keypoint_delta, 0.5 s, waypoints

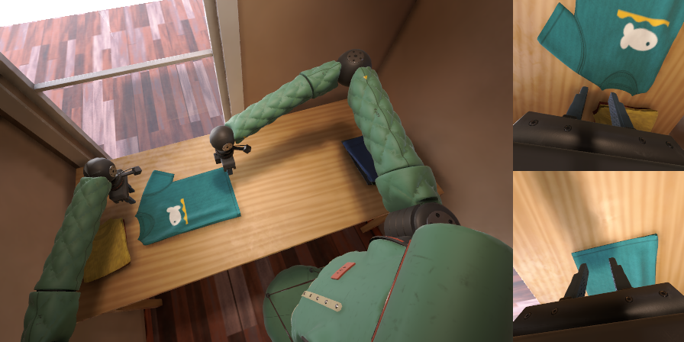R -117 859 478, 0 100 0, 31 0 -95, 39. L -496 859 349, 0 100 0, 32 0 -95, 38. Base. Camera 1001, 0 88 47, 100 0 0

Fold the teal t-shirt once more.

R477591505 L495592509 B500500500
